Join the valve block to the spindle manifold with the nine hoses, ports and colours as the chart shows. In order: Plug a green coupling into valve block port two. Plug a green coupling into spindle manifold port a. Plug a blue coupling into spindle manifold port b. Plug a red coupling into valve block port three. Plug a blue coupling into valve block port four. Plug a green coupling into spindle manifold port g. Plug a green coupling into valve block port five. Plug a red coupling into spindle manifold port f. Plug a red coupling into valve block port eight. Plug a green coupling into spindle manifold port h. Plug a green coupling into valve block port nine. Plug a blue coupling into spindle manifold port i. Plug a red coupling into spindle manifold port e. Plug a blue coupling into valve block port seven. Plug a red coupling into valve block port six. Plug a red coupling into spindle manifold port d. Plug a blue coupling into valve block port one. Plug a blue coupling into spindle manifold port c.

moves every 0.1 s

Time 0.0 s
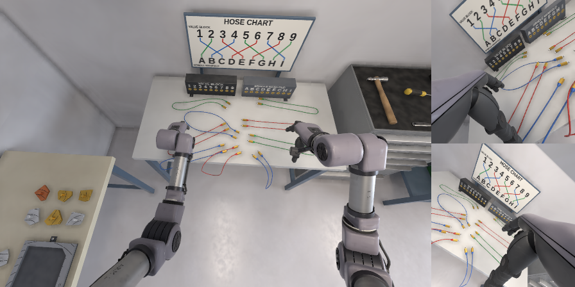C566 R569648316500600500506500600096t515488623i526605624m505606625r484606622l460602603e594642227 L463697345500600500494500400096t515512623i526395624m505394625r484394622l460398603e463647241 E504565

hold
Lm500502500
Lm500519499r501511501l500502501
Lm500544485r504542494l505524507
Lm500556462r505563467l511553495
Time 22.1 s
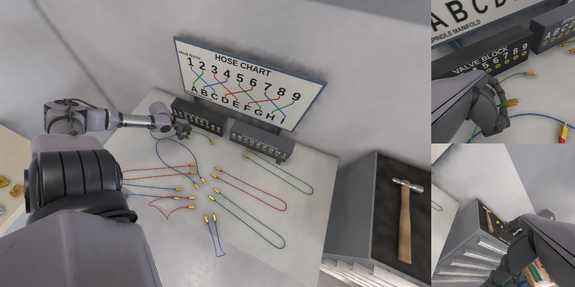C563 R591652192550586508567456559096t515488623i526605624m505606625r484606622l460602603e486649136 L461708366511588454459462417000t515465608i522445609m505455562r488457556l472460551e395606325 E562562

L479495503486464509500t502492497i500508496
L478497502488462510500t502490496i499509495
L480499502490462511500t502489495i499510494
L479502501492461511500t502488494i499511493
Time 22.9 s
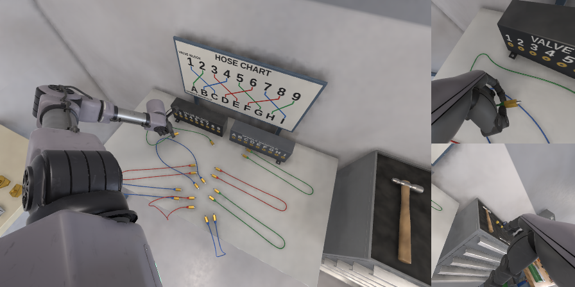C563 R591652192550586508567456559096t515488623i526605624m505606625r484606622l460602603e486649136 L444708368538585463560447440000t514464607i522446609m505455562r488457556l472460551e394599328 E562562

L482504499503464512500
L484504499505465511500
L486504501506468510500
L490504504505475508500
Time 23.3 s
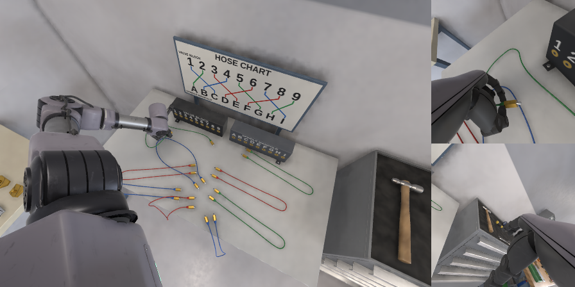C563 R591652192550586508567456559096t515488623i526605624m505606625r484606622l460602603e486649136 L437710368537592487588461474000t514464607i522446609m505455562r488457556l472459550e393605324 E562562

L495504508504482507500
L501504511503489504500t505489495i499511493
L505504512502495502500t505490496i499510494
L505503511501498501500t504494498i499506497
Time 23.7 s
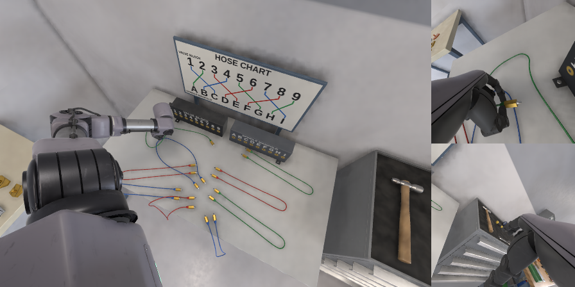C563 R591652192550586508567456559096t515488623i526605624m505606625r484606622l460602603e486649136 L437712373532595498594468490000t514464608i522445609m505455562r488457556l472459550e397615320 E562562

L503502508
hold
L501500501
hold
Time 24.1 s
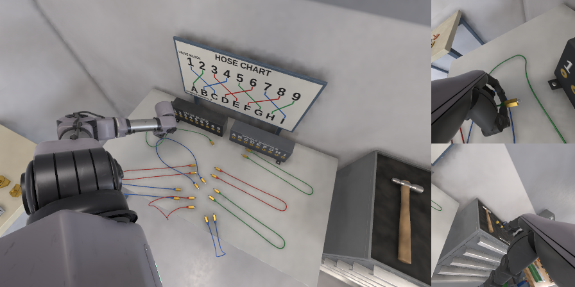C563 R591652192550586508567456559096t515488623i526605624m505606625r484606622l460602603e486649136 L438712375532595498594468490000t515465608i522445610m505455562r488457556l472459550e399617320 E562562

hold
hold
L501501504
L503503508499501500500
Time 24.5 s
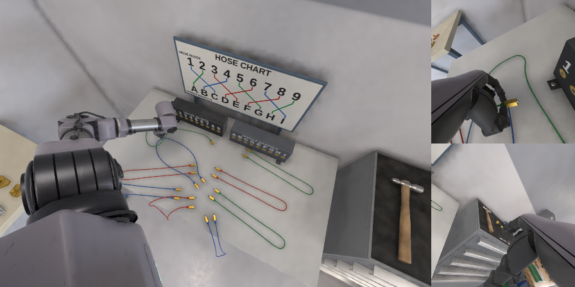C563 R591652192550586508567456559096t515488623i526605624m505606625r484606622l460602603e486649136 L438712376532595498594468490000t515465608i522445610m505455562r488457556l472459550e399618320 E562562

L506504514
L509505520499502500500
L511506523499502500500
L512505524499502500500t503493496i500507495
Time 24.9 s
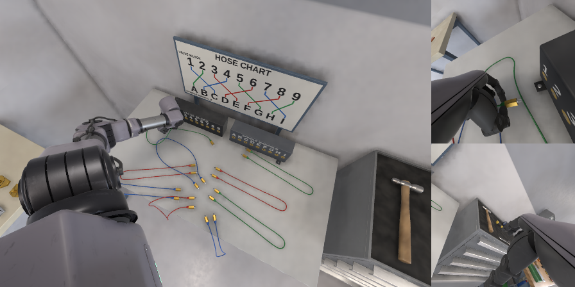C563 R591652192550586508567456559096t515488623i526605624m505606625r484606622l460602603e486649136 L442715384532595495594468488000t515465608i522445610m505455562r488457556l472459550e408625320 E562562

L510503521499501500500t503491496i500509495
L508502516t503490495i499510494
L505501512t502491496i499508495
L504501507t502493497i499506496
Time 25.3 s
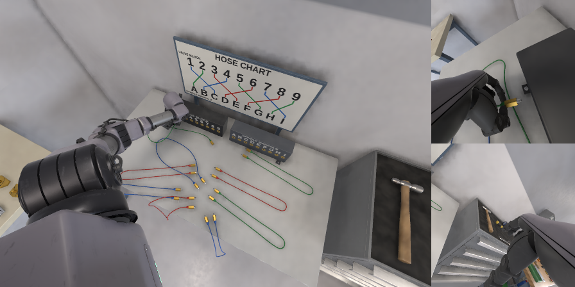C563 R591652192550586508567456559096t515488623i526605624m505606625r484606622l460602603e486649136 L445715390532594494594467488000t516465608i522445610m505455562r488457556l472459550e417630321 E562562

L502500504
hold
hold
hold
L501500502502501499500
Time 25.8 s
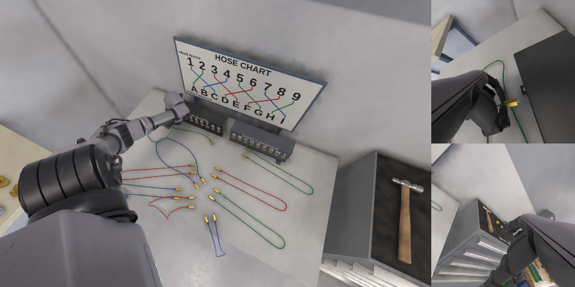C563 R591652192550586508567456559096t515488623i526605624m505606625r484606622l460602603e486649136 L445715391532595494594468488000t516465608i522445610m505455562r488457556l472459550e419630322 E562562

L503500504503501499500
L504501507503501499500
L505501508503501499500
L505500509
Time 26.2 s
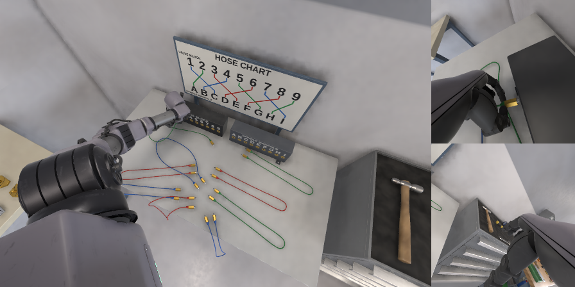C563 R591652192550586508567456559096t515488623i526605624m505606625r484606622l460602603e486649136 L447716394534594498593467484000t516465608i522445610m505455562r488457556l472459550e420631321 E562562

L504499508
L505498508
L505498508
L505498508t502492496i499508495
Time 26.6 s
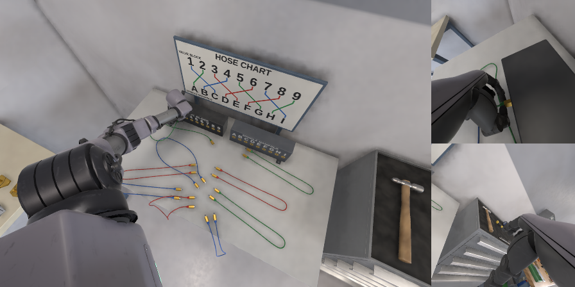C563 R591652192550586508567456559096t515488623i526605624m505606625r484606622l460602603e486649136 L448716396533594498593467485000t515465608i522445610m505455562r488457556l472459550e424632323 E562562

L505497508t503491496i499510495
Lt504490495i499511494
Lt504488495i499512493
Lt504487494i499513492
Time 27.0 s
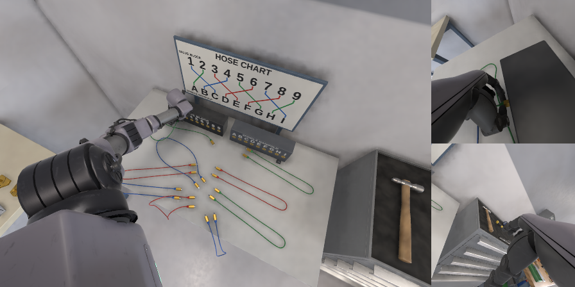C563 R591652192550586508568456559096t515488623i526605624m505606625r484606622l460602603e486648136 L449716397533594498593467485000t515464608i522444610m505455562r488457556l472459550e425632323 E562562

Li499514491
L505497506t505485492i499516489
L506496507t505482489i498520486
L507496508t506481489
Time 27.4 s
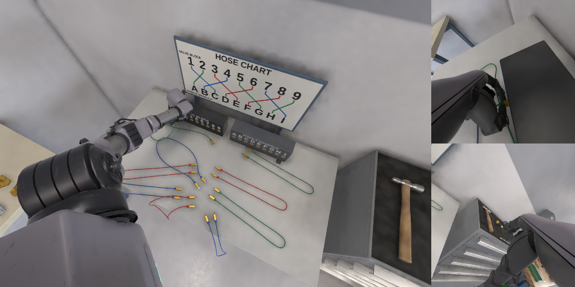C562 R591649193549586508567456559096t515488623i526605624m505606625r484606622l460602603e486645137 L447712398533594498593467486000t514463607i522444609m505455562r488457556l472459550e425629324 E562562

L508495511i499520485
L510494513i499520486
L512493515t505482490
L512494515
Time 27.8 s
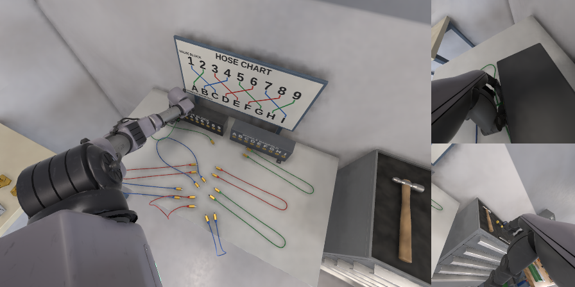C562 R591649193549587508567456559096t515488623i526605624m505606625r484606622l460602603e486645137 L448712399533594497594467487000t514462607i522444610m505455562r488457556l472459550e428629325 E562562

L512493516
L513493516
hold
hold
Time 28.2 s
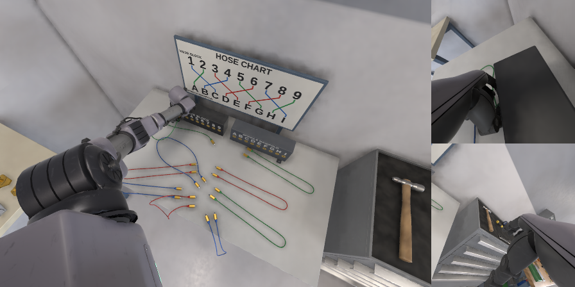C563 R592651194549587509567456560096t515488623i526605624m505606625r484606622l460602603e488647138 L449713401533595498594467487000t508461607i522444610m505455562r488457556l472459550e431630326 E562562

hold
L508495509
L506497506
L503499502
L501501498
